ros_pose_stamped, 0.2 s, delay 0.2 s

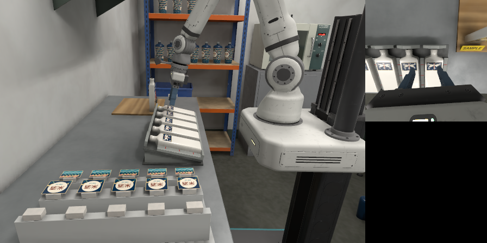R 441 -162 113, 20 1 -98, 9 -100 1, 57. Base. Camera 405 810 383, -1 -94 -35, -100 0 2
pose: {position: {x: 0.4410, y: -0.1620, z: 0.1134}, orientation: {x: -0.994, y: -0.047, z: -0.100, w: 0.001}}
gripper: {position: 0.0571}
base: {forward: 0.0000, left: 0.0000, turn_left: 0.000}

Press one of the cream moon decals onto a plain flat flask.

pose: {position: {x: 0.4308, y: -0.0680, z: 0.1604}, orientation: {x: -0.978, y: -0.192, z: -0.086, w: 0.001}}
